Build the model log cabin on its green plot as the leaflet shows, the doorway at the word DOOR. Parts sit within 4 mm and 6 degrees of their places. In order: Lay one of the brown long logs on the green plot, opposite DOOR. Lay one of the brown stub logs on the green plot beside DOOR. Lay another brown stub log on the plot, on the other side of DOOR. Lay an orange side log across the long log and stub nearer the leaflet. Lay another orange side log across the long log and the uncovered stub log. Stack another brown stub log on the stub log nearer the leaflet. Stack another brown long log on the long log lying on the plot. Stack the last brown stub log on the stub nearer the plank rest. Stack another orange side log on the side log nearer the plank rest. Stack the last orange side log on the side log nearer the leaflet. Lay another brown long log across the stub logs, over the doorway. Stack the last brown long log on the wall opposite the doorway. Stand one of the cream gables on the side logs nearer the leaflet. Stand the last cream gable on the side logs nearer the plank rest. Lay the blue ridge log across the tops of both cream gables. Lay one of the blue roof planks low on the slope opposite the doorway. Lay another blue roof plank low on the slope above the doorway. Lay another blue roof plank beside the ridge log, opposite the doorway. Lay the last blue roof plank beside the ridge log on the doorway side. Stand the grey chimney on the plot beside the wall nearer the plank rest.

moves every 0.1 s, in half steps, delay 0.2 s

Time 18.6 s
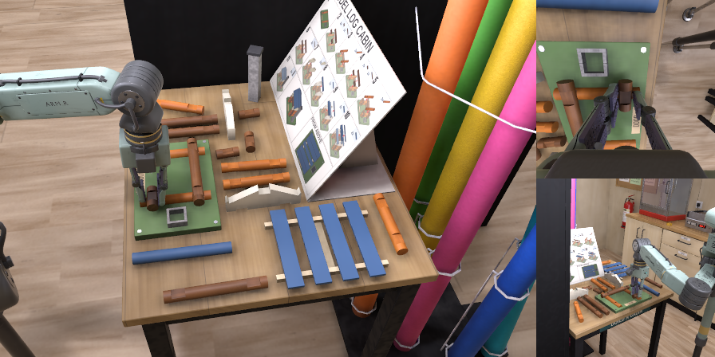C546 R451685414495600499402495480024e365641414

R533460531500474500500e523406502
R553466555502458500533e549424513
R567474572504444499500e565452521
R572484575504436499500e570474524
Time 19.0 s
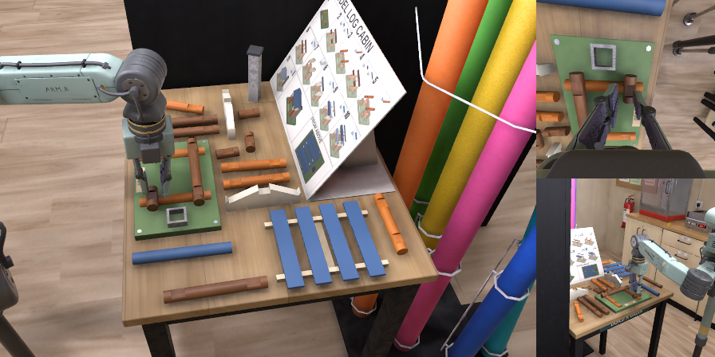C546 R452680415495600499403495475025e367629414

R569492571503434497500e569484522
R569496569503434497500e569488520
R566500568503434497500e568494518
R566502568504434499500e567496514
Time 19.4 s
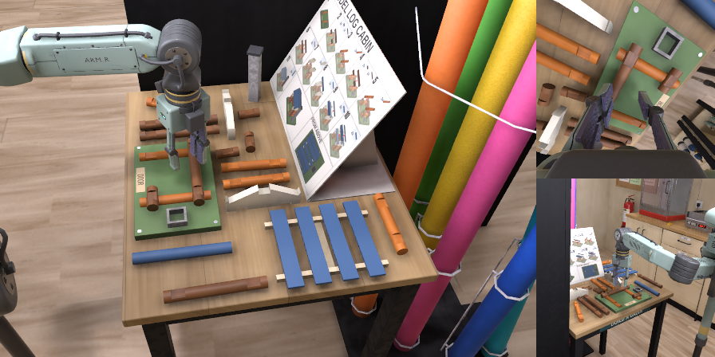C546 R468675432496600499426496433046e382621419

R567506570504432499500e575496512
R569510571503432497500
R572518575503436497500
R567530570503444497500
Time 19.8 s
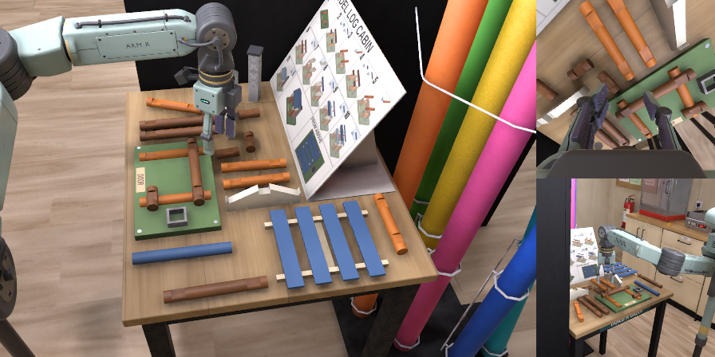C546 R482675447497600499465498406058e397620422

R550538551504456499500
R525540527502472500500
R509526512502486500500e513508501
R503510503
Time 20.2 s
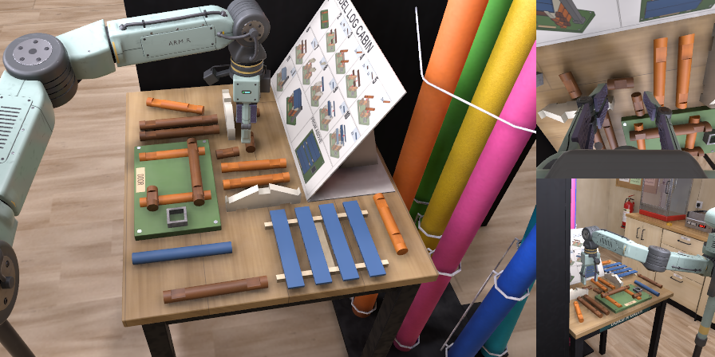C546 R496680461499600499506499400058e414624424

hold
hold
R500514500501500498500
R500528500
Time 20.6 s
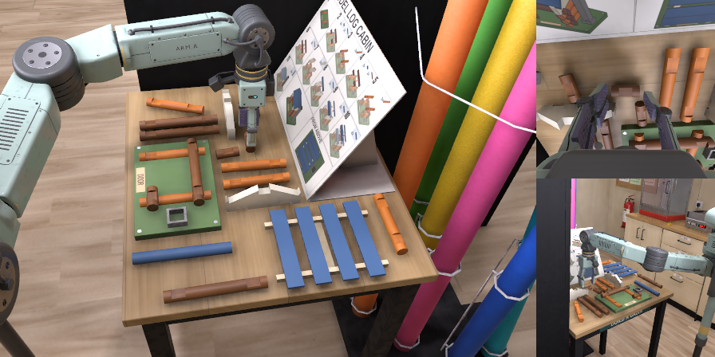C546 R497684462499600500512500401058e416625424

R498534500
R500530500
R500516500
hold
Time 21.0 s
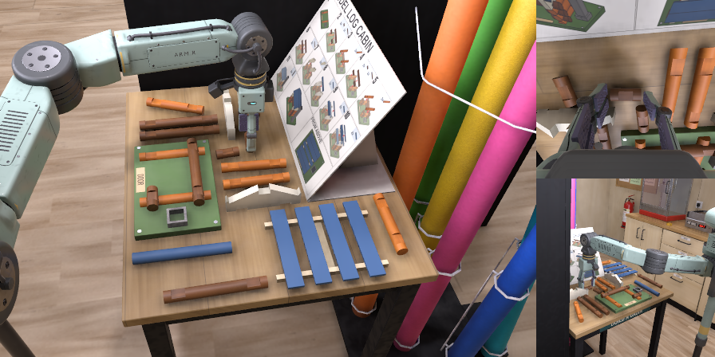C546 R497688462500600500512500401058e414627424

hold
R500500500500502500460
R500500500500502500460
R500500500500500500460
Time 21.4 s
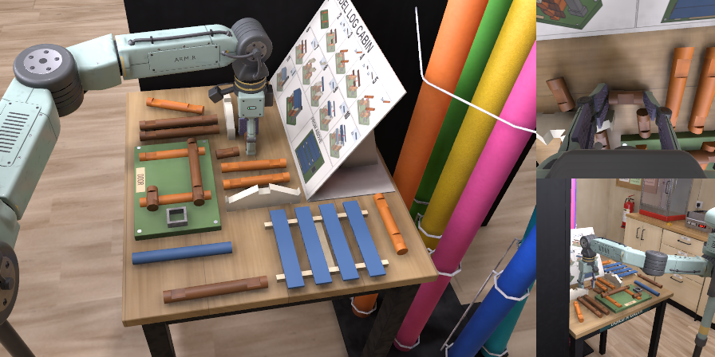C546 R497690462500600500512500401058e414628424

R500500500500498500460
R500500500500500500490
R500500500500500500490
R500500500500500500490
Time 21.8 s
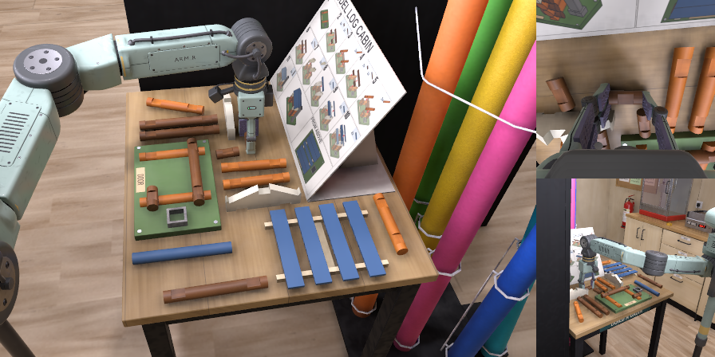C546 R497690462500600500512500401049e414629424

hold
hold
Re499518502
Re497546505
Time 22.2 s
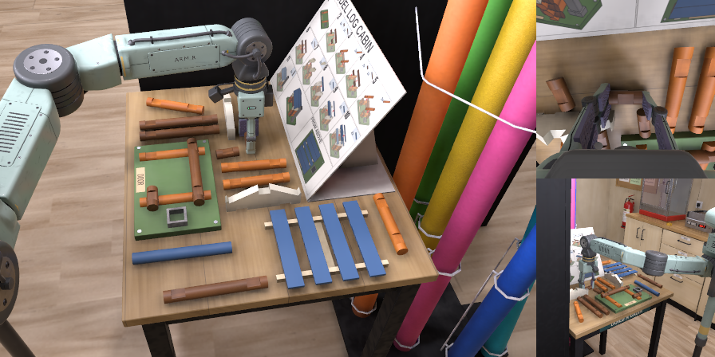C546 R497690462500600500511500401049e414629424

Re501562506
R500502500e505562503
R502502500500500500500
R500492500
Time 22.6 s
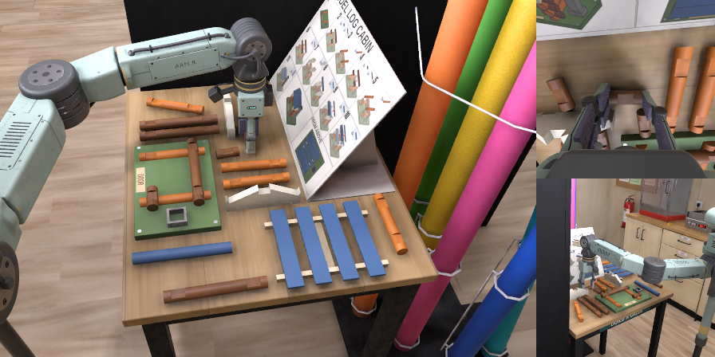C546 R497690462500600500511500401049e414636425

R500474500
R500452498e511514501
R498432499e516512500
R484428496
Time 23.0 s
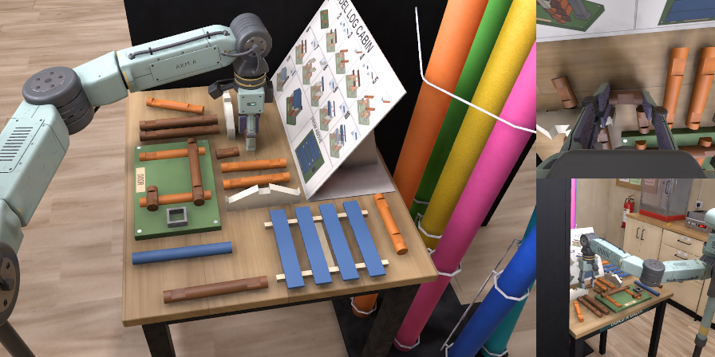C546 R497687462500600500511500401049e415640425

R458438488500498500500
R429462479500496500500
R411482475498496500500
R400500471498496500500e402514494
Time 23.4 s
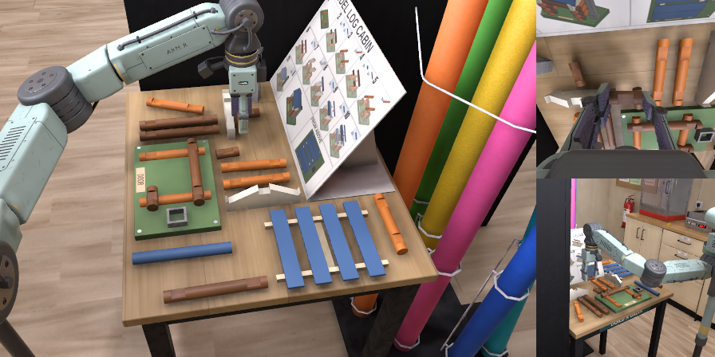C546 R491673460501600501512501401049e413640425

R397508468499496502500
R397514468497496503500
R400518469496496501500
R400524469498496500500e408530469
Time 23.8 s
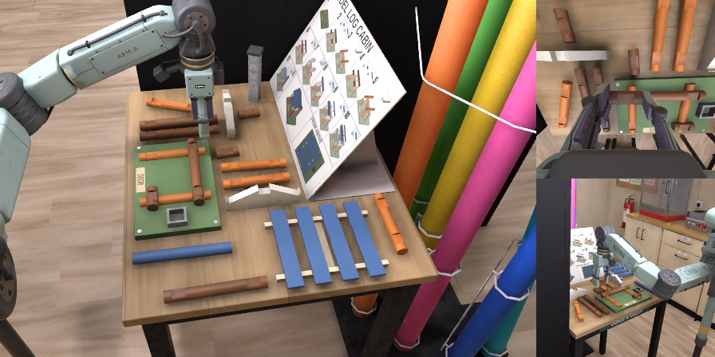C546 R470673454501600501515501401049e393643424

R402528471498496500500e408526463
R422532476498496500500e421506464
R449536484e441502471
R473530492e476514485
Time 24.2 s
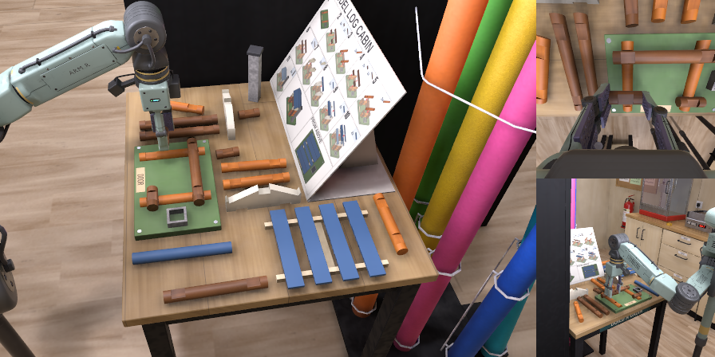C546 R452677448501600501518501402049e373650418

R491516496e495516495
R498504499e502506500
hold
hold
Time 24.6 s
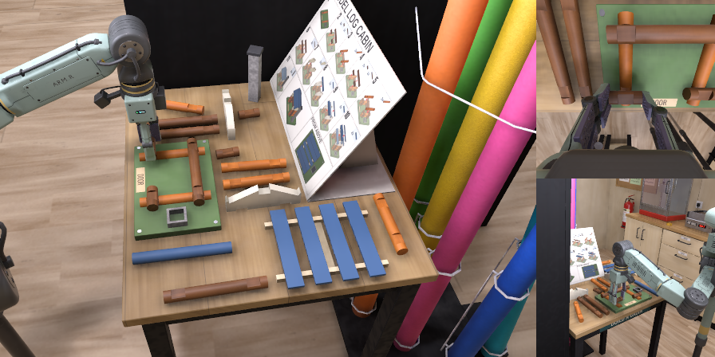C546 R444682446501600500519500402049e365652413

R500508500e500516498
R500516500501500498500e503530497
R500518500e501532496
R500514500e503528497
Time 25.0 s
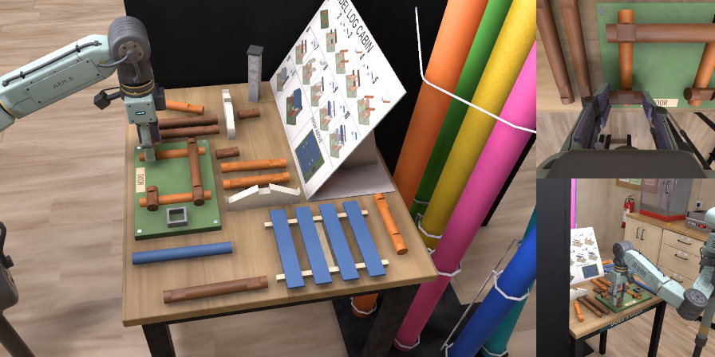C546 R444684446501600500519500402049e366653413

R500508500
R500504500500500500510
R500502500500500500507
hold
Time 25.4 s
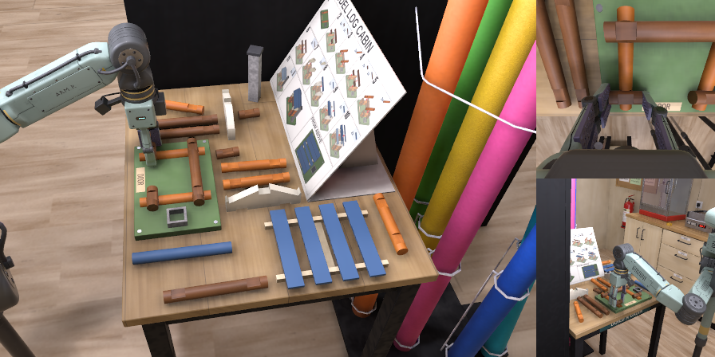C546 R444686446501600501519500402049e366659413

hold
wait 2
R500482500e494478501
R500466502e500462506
R500454508500502500500e498446507
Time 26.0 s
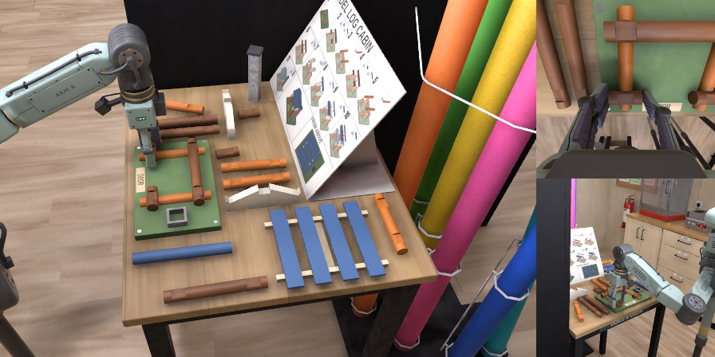C546 R444686446501600501519500402056e366659413

R503456522500506500473e504434509
R510468549500512500500e509418512
R517484574498516500500e522408513
R518498590500520500500e534418514
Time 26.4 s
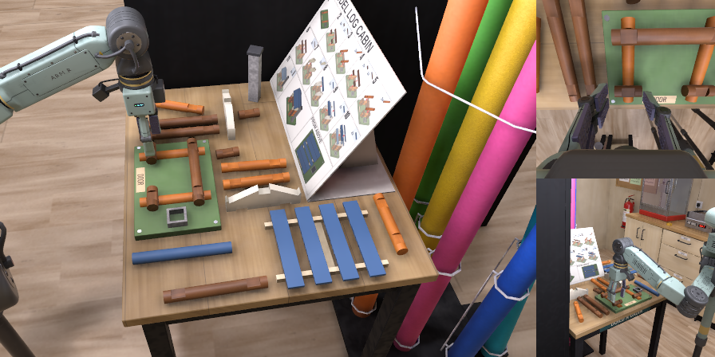C546 R445678448501600501517500401056e366648414

R518506598502524500500e550452520
R518514598502526500500e560486524
R518518598502526501500e568502526
R517520593502524501500e572504525
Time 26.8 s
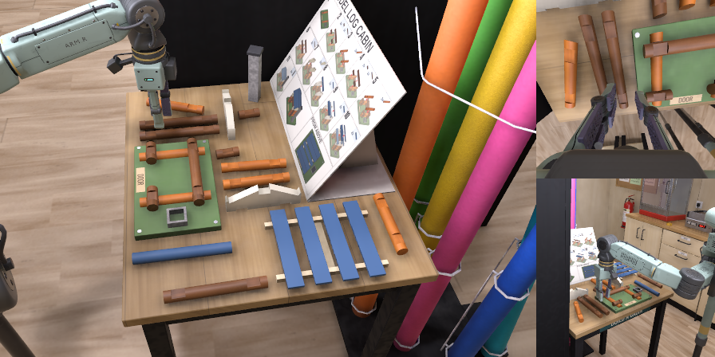C546 R448676466501600499502499400029e373633418

R515520585502520500500e566504518
R510520565502514500500
R507520544502508501500
R503514522502504501500
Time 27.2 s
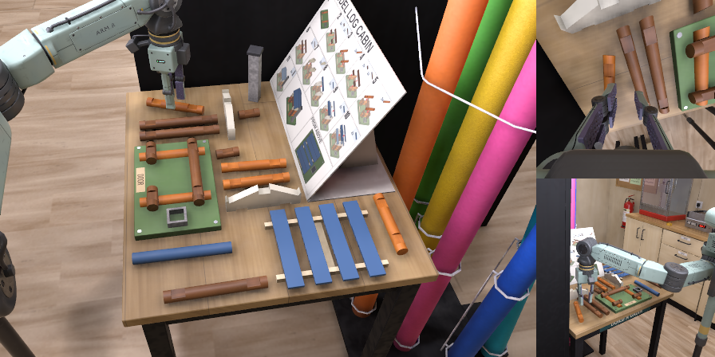C546 R452680486500600499485499401029e389633423

hold
hold
hold
R494518501
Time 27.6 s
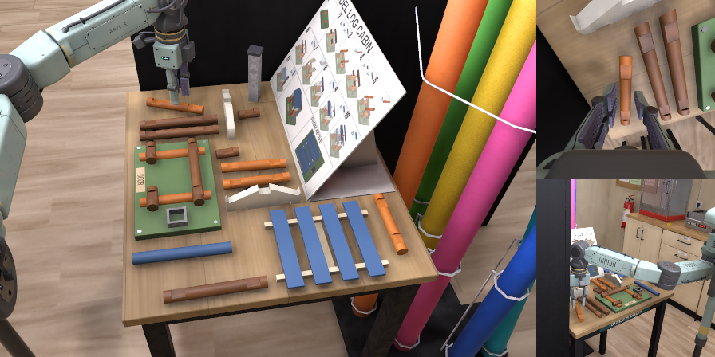C546 R453683491500600499481499402029e394634424

R490534502
R488540503
R492532502
R496516501
